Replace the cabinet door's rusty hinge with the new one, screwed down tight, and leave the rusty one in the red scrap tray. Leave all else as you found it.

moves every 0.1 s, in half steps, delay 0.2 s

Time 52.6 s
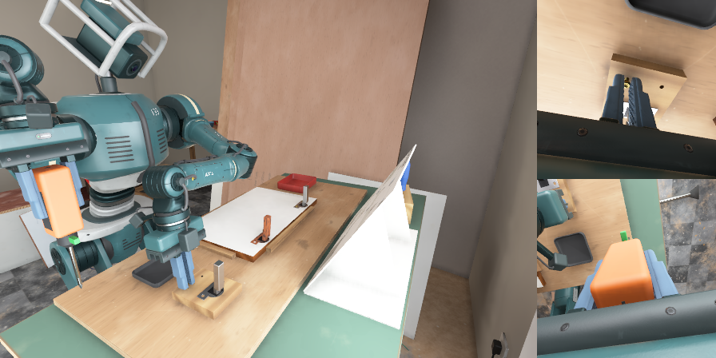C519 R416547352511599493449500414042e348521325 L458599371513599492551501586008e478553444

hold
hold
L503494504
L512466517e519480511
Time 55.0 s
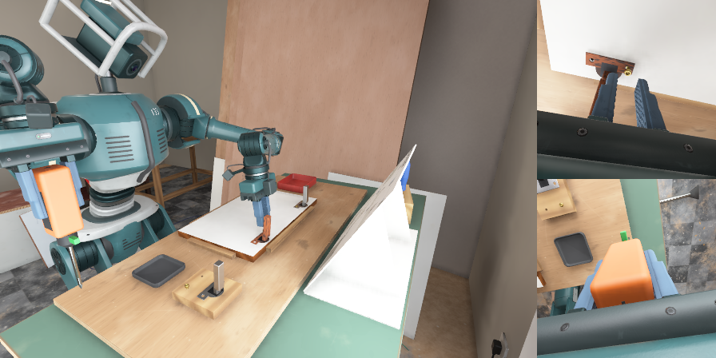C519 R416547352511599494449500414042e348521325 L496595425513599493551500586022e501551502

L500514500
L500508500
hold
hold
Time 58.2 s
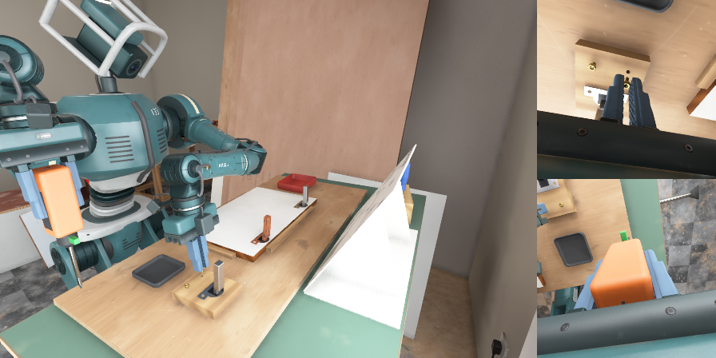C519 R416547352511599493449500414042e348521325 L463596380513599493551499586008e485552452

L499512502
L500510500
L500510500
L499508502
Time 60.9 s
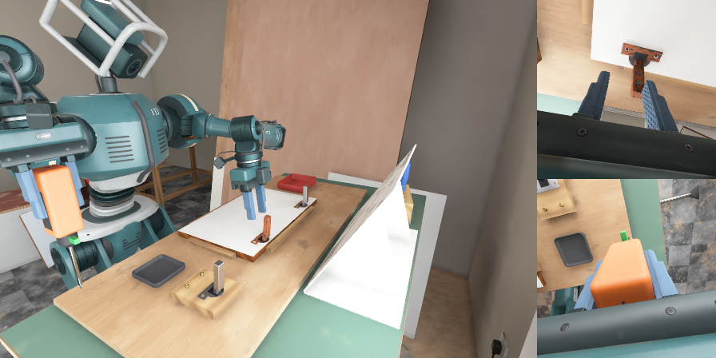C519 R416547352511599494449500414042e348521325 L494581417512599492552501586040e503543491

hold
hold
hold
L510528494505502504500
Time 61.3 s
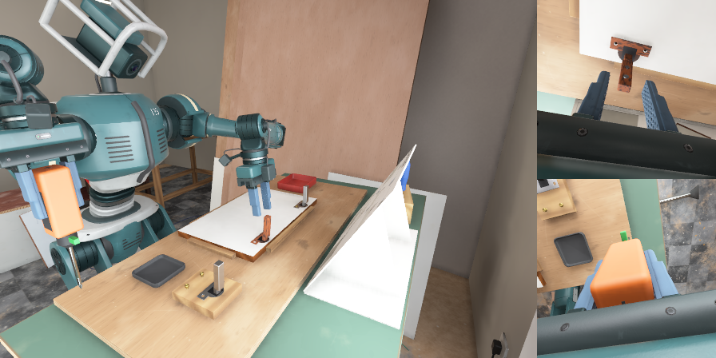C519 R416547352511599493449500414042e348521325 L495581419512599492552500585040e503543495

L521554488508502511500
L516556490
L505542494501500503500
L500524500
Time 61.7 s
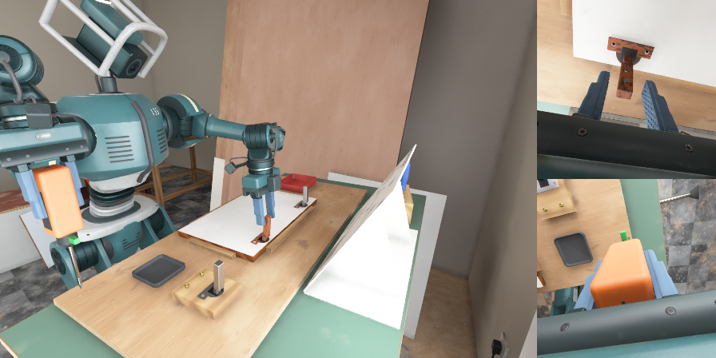C519 R416547352511599493449500414042e348521325 L498588417507600496552500585040e502545493

hold
hold
L500498500500500500460
hold
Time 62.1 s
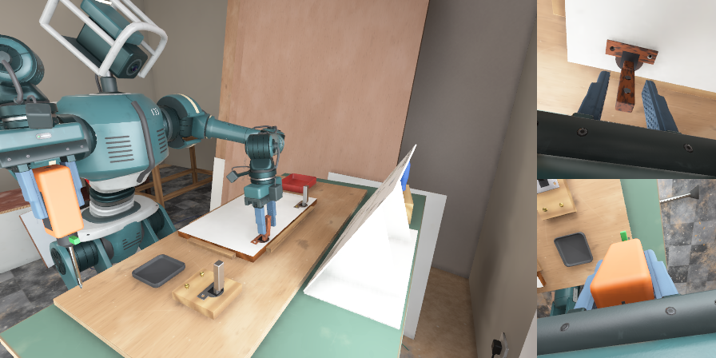C519 R416547352511599493449500414042e348521325 L498592417507600496553500585040e502548493

hold
L500500500
hold
hold
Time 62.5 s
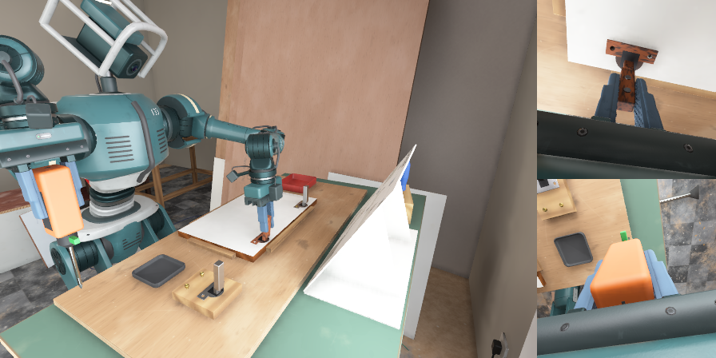C519 R416547352511599493449500414042e348521325 L498592417507600496553500585017e502548493

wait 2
L500472500
L502446505e506470501
L508440535e508466533
L514454567
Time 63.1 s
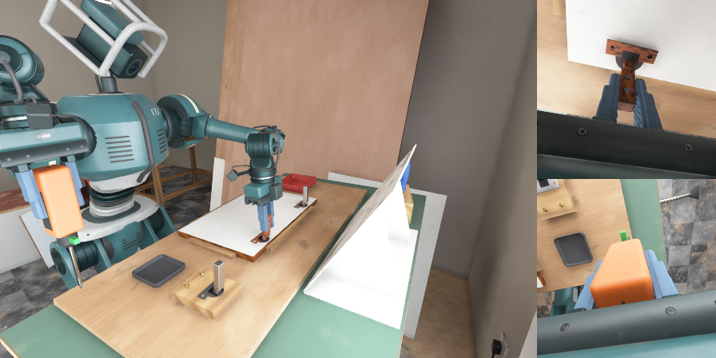C519 R416547352511599494449500414042e348521325 L498590417507600496553500585017e502547493

L519474589499500497500
L521490599
L523498604
L524500605501500498500
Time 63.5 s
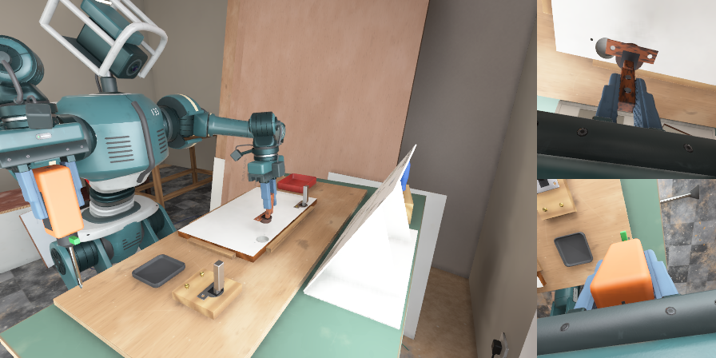C519 R416547352511599494449500414042e348521325 L501580432508600495553500585017e502542511

L526500602
L529500601
L531498600499498497500
L533500601
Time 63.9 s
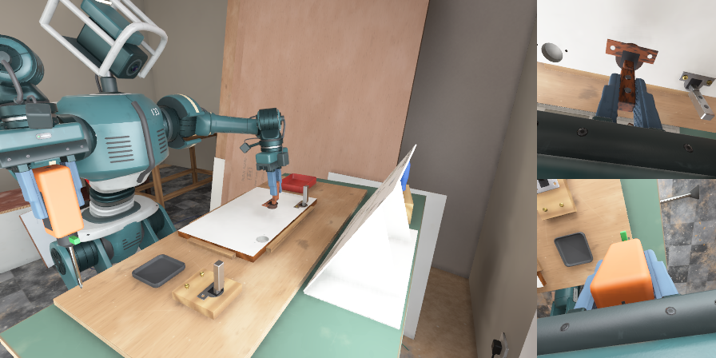C519 R416547352511599494449500414042e348521325 L506580452509599495553500585017e497541528

L536500600
L536500600501500498500
L536498600
L536498600
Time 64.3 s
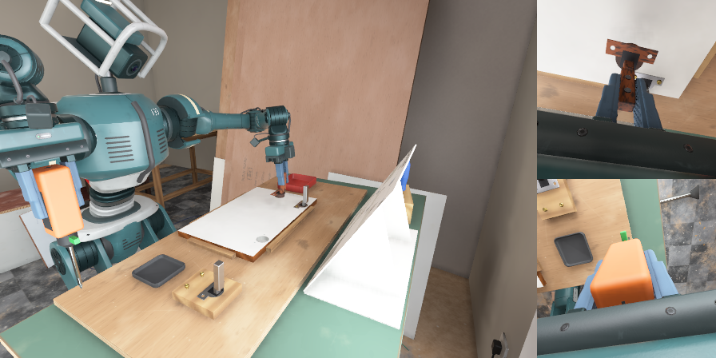C519 R416547352511599494449500414042e348521325 L513580477510599494552500585017e482535552

L536500600499500497500
L536500600
L536498600
L536500600501498498500
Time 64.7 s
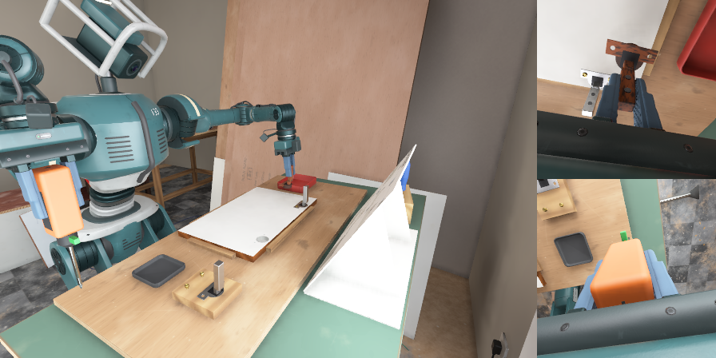C519 R416547352511599494449500414042e348521325 L521580499511599493552500585017e468529563

L537500598e463488522
L535500597499500497500e471494515
L530510584
L523520567
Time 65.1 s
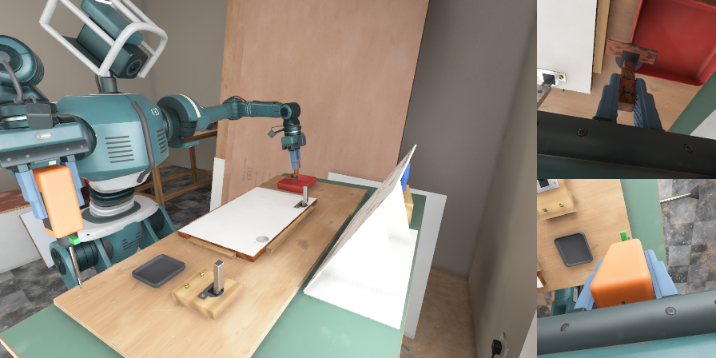C519 R416547352511599494449500414042e348521325 L528580521512599493551500586017e460526567

L514514536
L504506511
hold
hold
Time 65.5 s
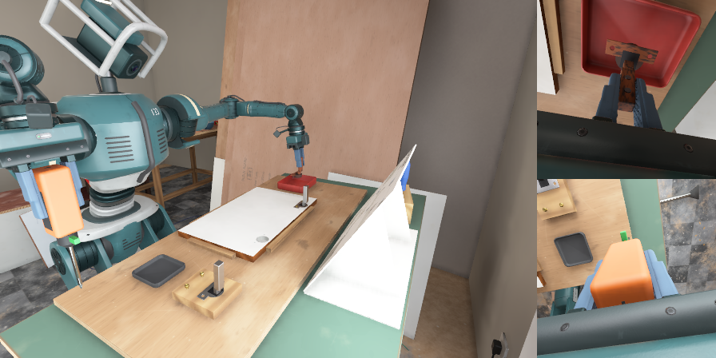C519 R416547352511599493449500414042e348521325 L532583532513599492552500586017e458525568

L499526502
L497550505
L498548504
L499532502
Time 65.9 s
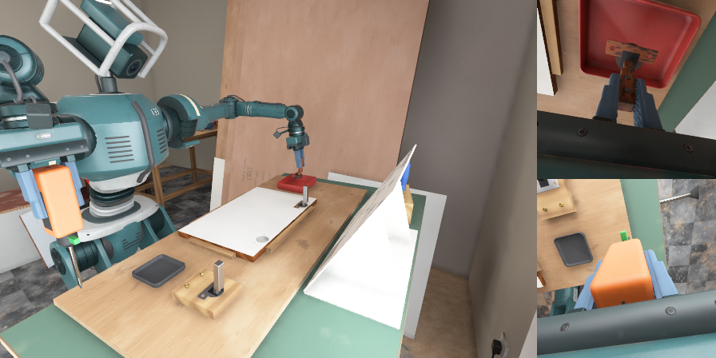C519 R416547352511599493449500414042e348521325 L532587533513599493552500586017e458525568

L500518500
L500508500498500499524
L500506500
hold
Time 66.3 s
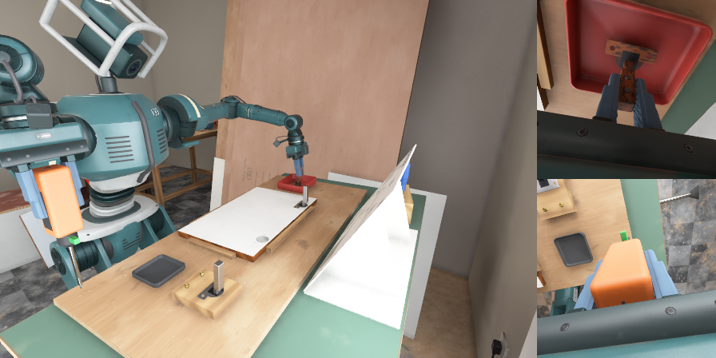C519 R416547352511599494449500414042e348521325 L532593533513599493552500586017e458525568

hold
hold
hold
hold
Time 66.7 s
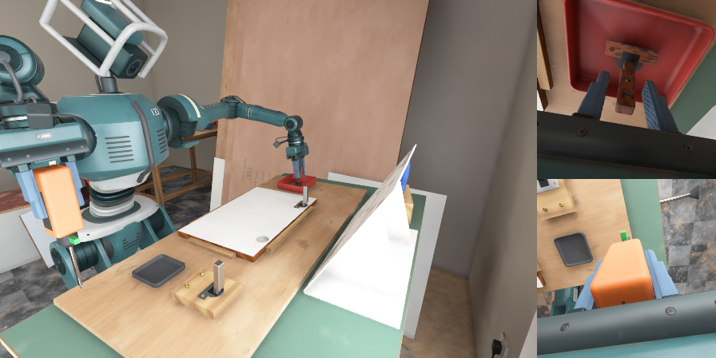C519 R416547352511599493449500414042e348521325 L532593533513599492552500586041e458525568

hold
L500452500
L495410493
L477420464
L462456432502500501500
L452484412
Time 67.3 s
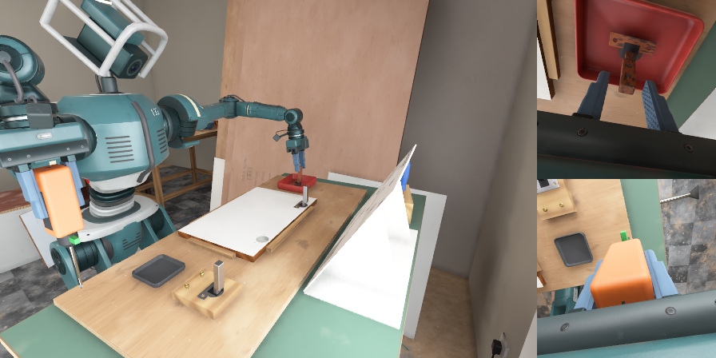C519 R416547352511599493449500414042e348521325 L532584532513599492552500586041e457524569

L446496405501500503500
L444500404
L444502404
L444502404499500502500
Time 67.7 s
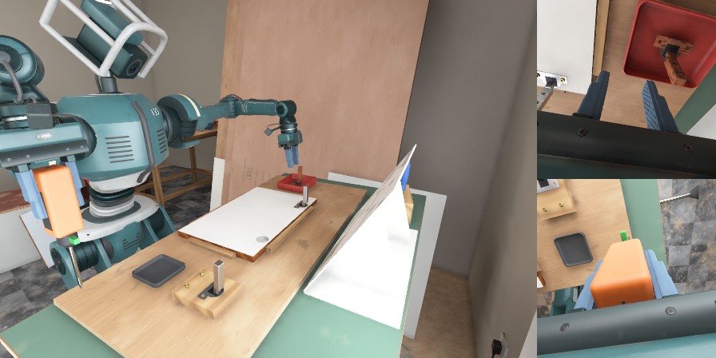C519 R416547352511599493449500414042e348521325 L521578512513599493551499586041e461525567

L446502405501500503500
L446502405
L446502405
L444502404499500502500e572528435
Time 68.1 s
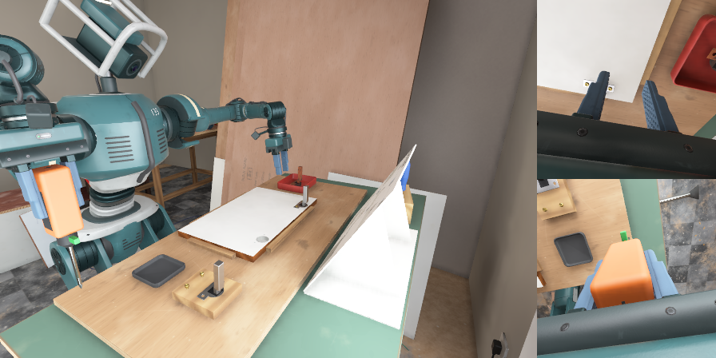C519 R416547352511599493449500414042e348521325 L509578491512599494551499586041e472531560

L444502404e573524422
L444500404499500502500e572526412
L446500405500500504500e569526400
L446500405e561522392
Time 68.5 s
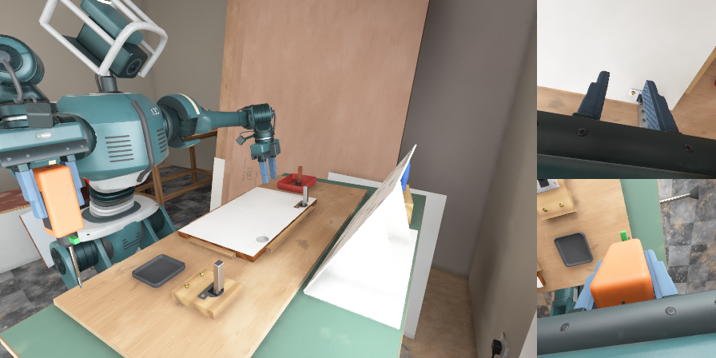C519 R416547352511599493449500414042e348521325 L497578470511599494552499586041e488537544

L445502402e553516381
L445502402499498502500e543512381
L448500401e533494378
L452500401499500502500e521488379
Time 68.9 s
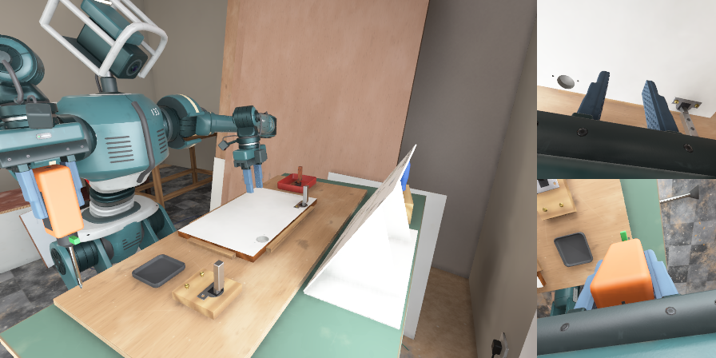C519 R416547352511599493449500414042e348521325 L486579448510599495551499586041e500541518

L456500398501502503500e510488378
L461500397e500476382
L467502395499500502500e490476388
L474502394e481488393
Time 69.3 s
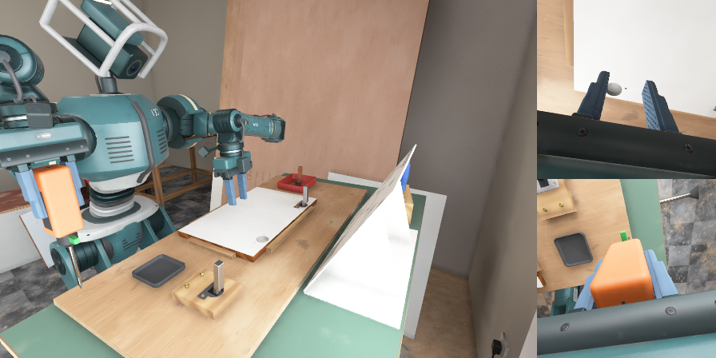C519 R416547352511599493449500414042e348521325 L476579426509600496551499586041e503537491

L479502392499500502500e474496398
L486502391e469496407
L493500390
L501502389499502502500
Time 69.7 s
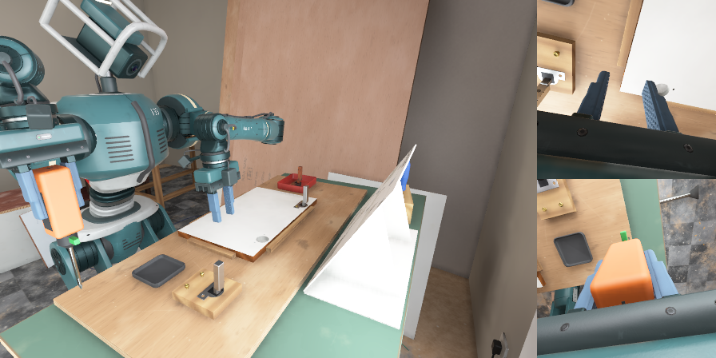C519 R416547352511599493449500414042e348521325 L472579406509600497551499586041e500535474

L503502388
L505504389499500502500
L505504398
L504502437497500501500
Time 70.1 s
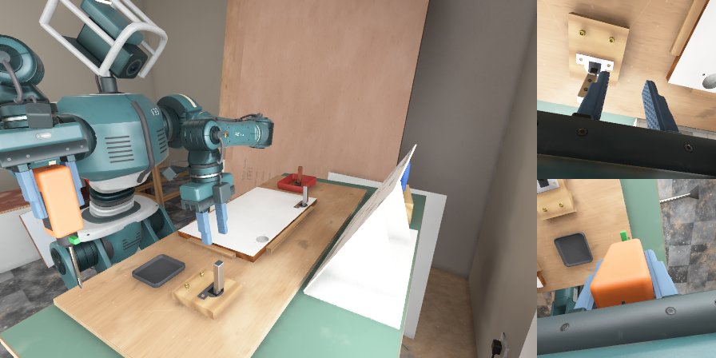C519 R416547352511599493449500414042e348521325 L472580378508600497551499586041e486533449

hold
hold
hold
hold
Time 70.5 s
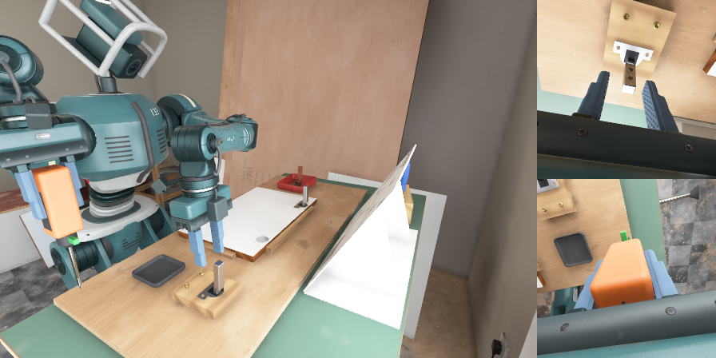C519 R416547352511599493449500414042e348521325 L472580367507600497551499586041e481533443

hold
L515530496498502499500
L526560493497504496500
L520562496
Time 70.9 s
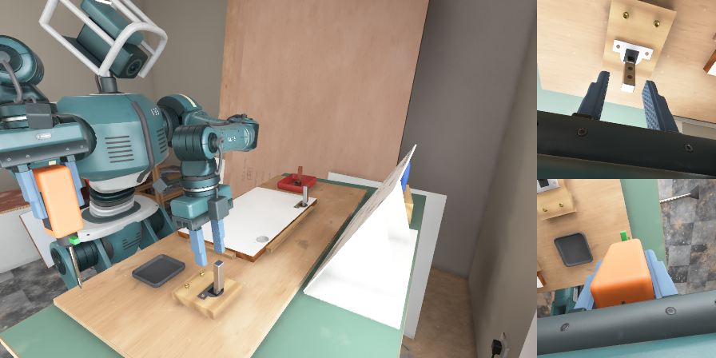C519 R416547352511599493449500414042e348521325 L474582367508600495551500586041e481534443

L509544500
L502522501
hold
hold
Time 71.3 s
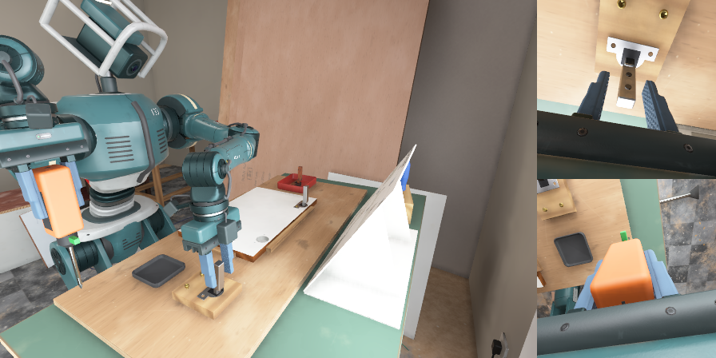C519 R416547352511599493449500414042e348521325 L476592367509599495553500585041e481539443

L500500500500500500460
Le502490501
hold
hold
hold
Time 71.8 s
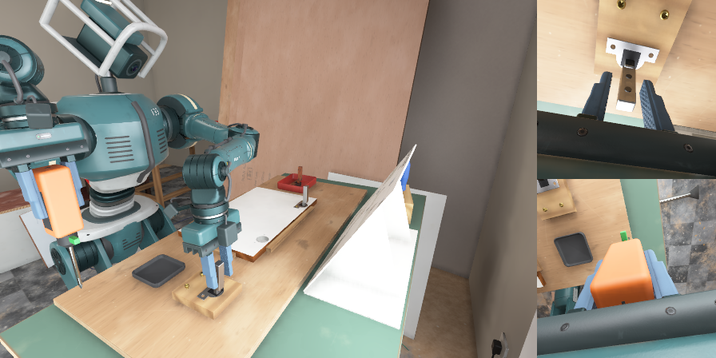C519 R416547352511599494449500414042e348521325 L476592366509599495553500585026e481538443

hold
hold
hold
L500470500
L505444509
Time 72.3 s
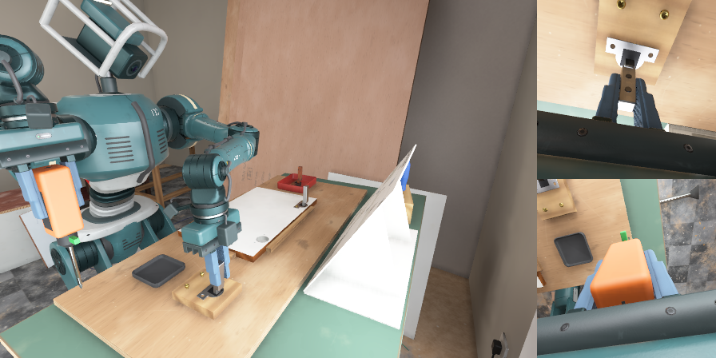C519 R416547352511599493449500414042e348521325 L476592367509599495553500585017e481538443

L518450540498500499500
L535474575499500497500
L544488593499500497500
L544496597499500497500
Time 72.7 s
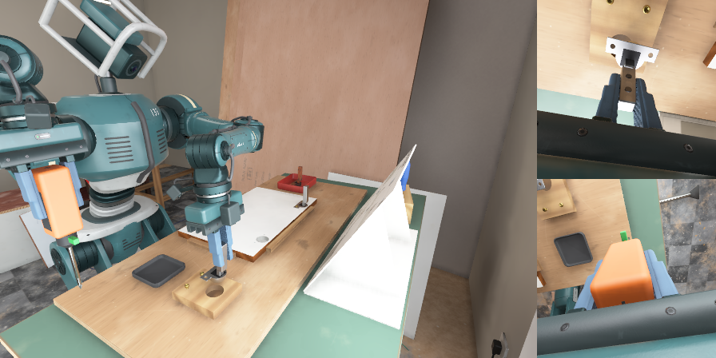C519 R416547352511599494449500414042e348521325 L479584372510599494553500585017e485535447

L544502597e550502598
L544502597499500497500e541500598
L544502597e534498599
L545502595499498497500
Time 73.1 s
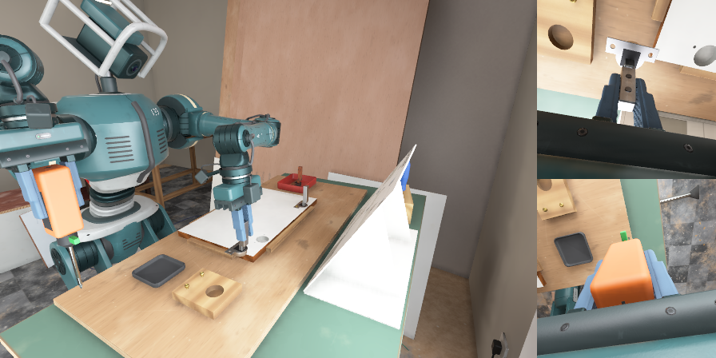C519 R416547352511599494449500414042e348521325 L489583396512599492553500585017e500535472

L544502588
L538502577
L523502544
L506500514
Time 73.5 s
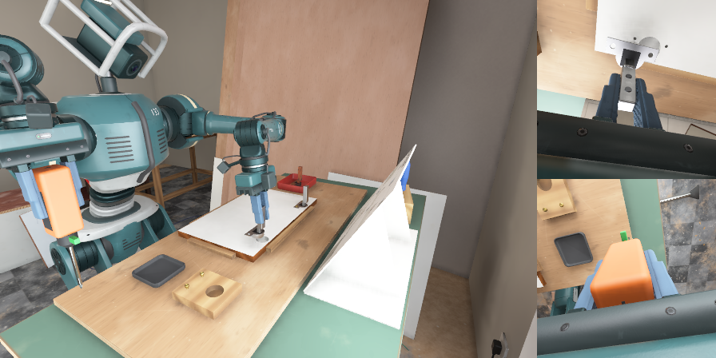C519 R416547352511599494449500414042e348521325 L498583415513599492552500585017e504536493

L500500500
hold
L500502500
L502518501
